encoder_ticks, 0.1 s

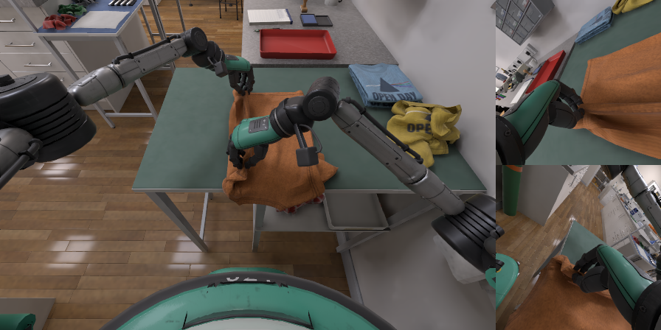R joints 39 35 -45 120 69 -75 -22, 368 5 951, 1 8 -100, 12 99 8, 0, tips 17 44 122, 21 60 125, 4 57 125, -13 54 122, -28 55 109. L joints 80 18 -81 50 103 -44 -37, 662 13 934, 8 -13 -99, -54 83 -16, 0, tips 16 -44 122, 22 -58 125, 5 -56 124, -13 -53 121, -28 -55 109. Torso joints 296. Base. Head 0 52. Camera 106 0 1339, 56 0 -83, 0 -100 0
2487,2441,1538,3415,2832,1195,1795,0,17,44,122,21,60,125,4,57,125,-13,54,122,-28,55,109,2954,2248,1125,2617,3215,1543,1625,0,16,-44,122,22,-58,125,5,-56,124,-13,-53,121,-28,-55,109,296,0,0,2048,2048,2640

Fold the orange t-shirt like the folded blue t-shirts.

2472,2459,1549,3418,2850,1206,1770,0,18,56,117,20,48,121,5,53,123,-13,53,122,-27,56,109,2945,2216,1147,2567,3235,1527,1566,0,17,-54,117,21,-49,122,5,-53,123,-13,-53,121,-28,-55,109,296,0,0,2048,2048,2640
